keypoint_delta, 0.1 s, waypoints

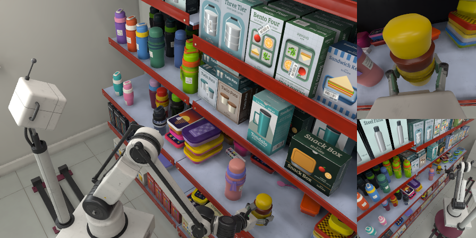R 364 1267 937, 74 34 58, 61 1 -79, 81. Base. Camera 1357, 0 62 78, 100 1 0

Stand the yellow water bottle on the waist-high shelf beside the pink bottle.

R522528513507500492496499505 B500500500
